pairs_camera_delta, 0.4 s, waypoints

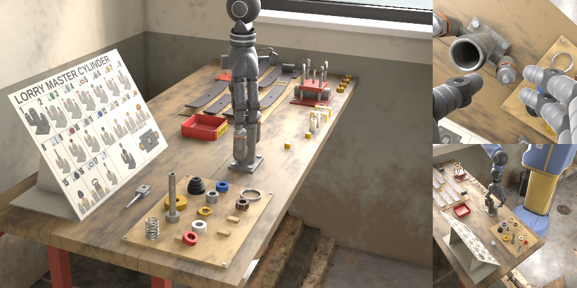R 60 -68 1306, 0 90 43, 18 42 -89, 45, tips 0 -38 176, 15 31 178, -15 29 178. Base. Camera 629, 2 -91 -41

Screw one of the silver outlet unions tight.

position x=-3 y=+11 z=+4 rotation rx=-0.8 ry=-40.6 rz=-20.4 grip=-7 thumb thumb_x=+0 thumb_y=+6 thumb_z=+1 index index_x=+0 index_y=-2 index_z=+0 middle middle_x=+0 middle_y=+0 middle_z=+0 | base forward=+0 left=+0 turn_left=+0.0
